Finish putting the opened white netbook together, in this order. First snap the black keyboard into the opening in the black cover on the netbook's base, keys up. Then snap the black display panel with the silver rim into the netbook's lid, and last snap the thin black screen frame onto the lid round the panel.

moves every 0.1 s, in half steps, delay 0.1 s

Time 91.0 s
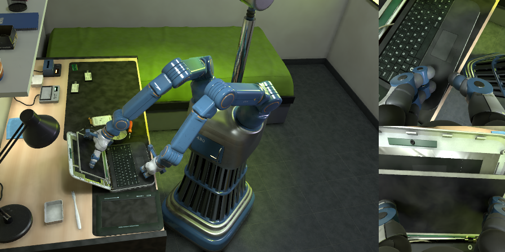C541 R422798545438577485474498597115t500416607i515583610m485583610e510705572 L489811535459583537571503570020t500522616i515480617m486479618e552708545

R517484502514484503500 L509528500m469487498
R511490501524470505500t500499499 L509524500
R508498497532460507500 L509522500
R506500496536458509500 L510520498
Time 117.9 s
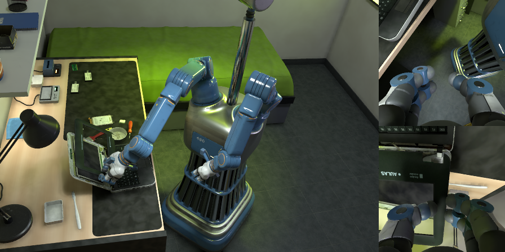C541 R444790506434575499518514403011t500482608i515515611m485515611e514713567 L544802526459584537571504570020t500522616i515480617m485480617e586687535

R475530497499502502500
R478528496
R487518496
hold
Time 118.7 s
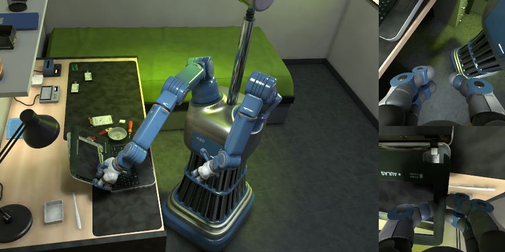C541 R439796504433575499517513402011t500482608i515515611m485515611e509722566 L544802526459584537571504570020t500522616i515480617m485480617e586687535

R490510502489486495500
R489512504489486495500
R491512500493490496500
R492510498494494499500
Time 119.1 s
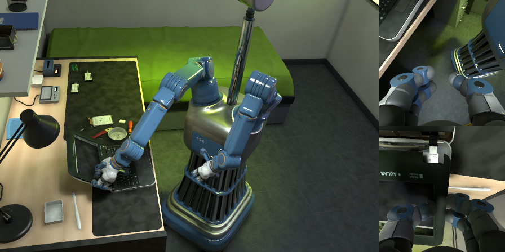C541 R437798504436576488525506403011t500482608i515515611m485515611e508719567 L544802526459584537571504570020t500522616i515480617m485480617e586687535

R494510499
R496504500500498500500
hold
hold
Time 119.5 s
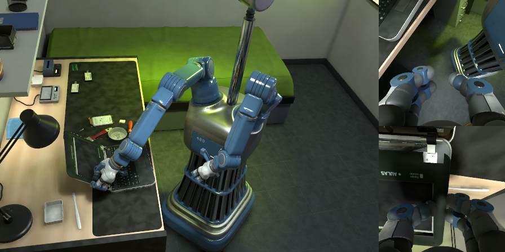C541 R436800504437576485527504404011t500482608i515515611m485515611e507719568 L544802526459584537571504570020t500522616i515480617m485480617e586687535

hold
R503504504
R504506504
R506506505498502499500
R506506505
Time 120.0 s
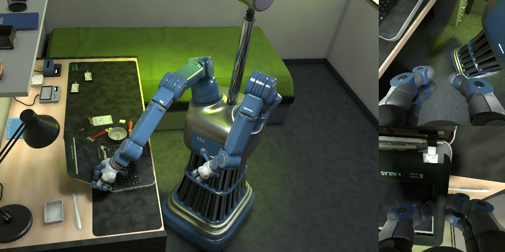C541 R436800504437576485528504404011t500482608i515515611m485515611e507719568 L544802526459584537571504570020t500522616i515480617m485480617e586687535

R505506503
R506504501
hold
hold
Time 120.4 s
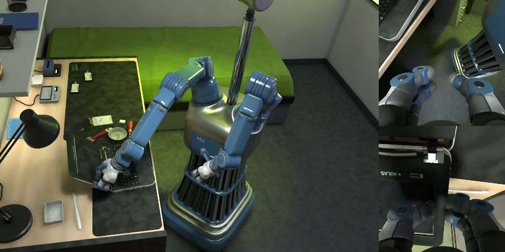C541 R437801505437576485527503404011t500482608i515515611m485515611e508718567 L544802526459584537571504570020t500522616i515480617m485480617e586687535

hold
R501502503
R503504504
hold
hold
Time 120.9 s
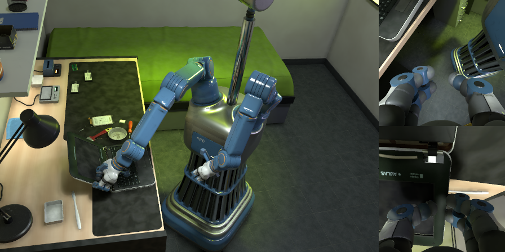C541 R438802505437576485527503404011t500482608i515515611m485515611e509718567 L544802526459584537571504570020t500522616i515480617m485480617e586687535

hold
R501502503503498499500
R503502504
R501502503500500500500
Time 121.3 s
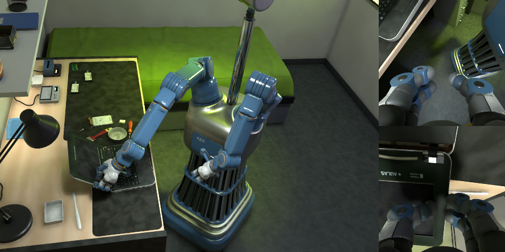C541 R438802506437576485527504404011t500482608i515515611m485515611e509718567 L544802526459584537571504570020t500522616i515480617m485480617e586687535

hold
R500500500
hold
Rt500509493i502494497m500494497
Rt500503498i501498499m500498499
Rt500499500i500501500m500501500
Rt500498500i500502500m500502500
Rt500497500i500503500m500503500
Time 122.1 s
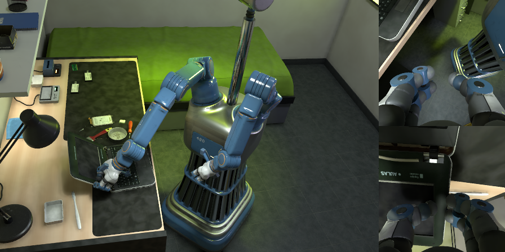C541 R438802506437576485527504404011t500481608i515516611m485516611e509718567 L544802526459584537571504570020t500522616i515480617m485480617e586687535

Rt500497500i500503500m500503500
Rt500494500i500507500m500507500
Rt500492500i500509499m500509499
Rt500495500
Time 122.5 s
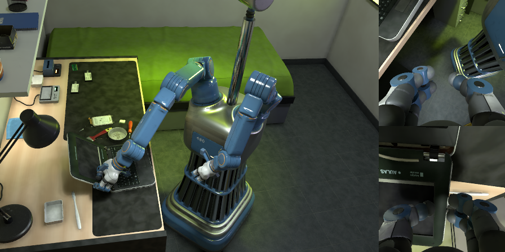C541 R438802506437576485527504404020t500477608i515520611m485520611e509718567 L544802526459584537571503570020t500522616i515480617m485480617e586687535

Ri500504499
R502498501
R505494503m500501500
R509488504
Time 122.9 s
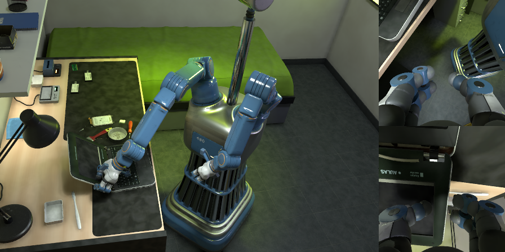C541 R438802506437576485527504404030t500473608i515525610m485526610e509718567 L544802526459584537571503570020t500522616i515480617m485480617e586687535

R513484504
R516480504
R521472506
R524466510
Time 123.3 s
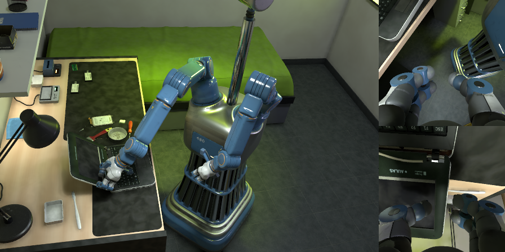C541 R441799507437576485527504404030t500473608i515525610m485526610e511714568 L544802526459584537571503570020t500522616i515480617m485480617e586687535

R519476507
hold
R500500500
hold
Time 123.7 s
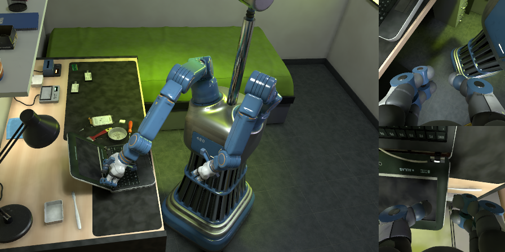C541 R445795508437576485527504404030t500473608i515525610m485526610e514709569 L544802526459584537571503570020t500522616i515480617m485480617e586687535

Rt500499500
Rt500491505i501509505m500508505
Rt500470508i501531508m500530508
Rt500449500i500553500m500552500
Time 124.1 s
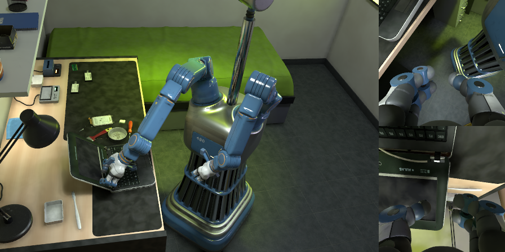C541 R444795508437576485527504404038t500469611i515529612m485530613e514709569 L544802526459584537571503570020t500522616i515480617m485480617e586687535

Rt500445488i500555489m500555489
hold
Rt500479486i500522487m500522486
Rm500510492
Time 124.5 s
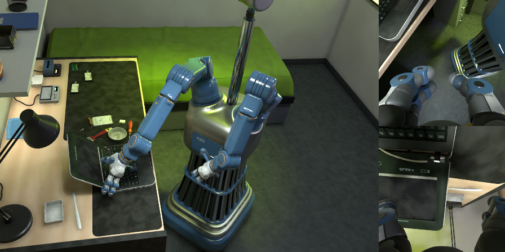C541 R444795508437576485527504404115t500414605i515584608m485584608e514709569 L544802526459584537571504570020t500522616i515480617m485480617e586687535

hold
R498498504496504498500t500502502i500496503m500496503
R492496516484518496500t500504504m500495505
R488496530471534495500i500495504
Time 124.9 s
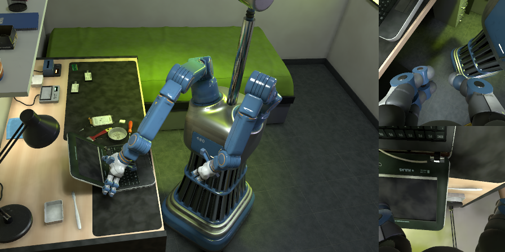C541 R444795508437576485525501403115t500411602i515588605m485587606e514709569 L544802526459584537571503570020t500522616i515480617m485480617e586687535

R484494537466540492500t500504504i500496504
R484494537464542491500t500500501i500499502m500499500 L493498501
R483494539462542490500t500506505i500494505m500495503 L459496506
R484494537462542490500t500502501i500499500m500502498 L420494514501498498500
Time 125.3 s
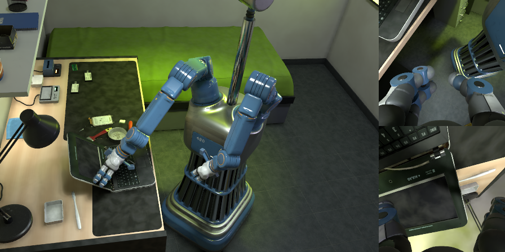C541 R441794516437576484494475403115t500414606i515585608m485584609e516706570 L543802526459584537571503571020t500522616i515480617m485480617e586687535

R482494536464542491500t500501501i500502498m500500499 L402492518
R483496539465542489500i500501499m500501499 L400492517501498498500
R484494537465540489500 L401492516
R484494537464540491500 L402492518500498500500e439518528
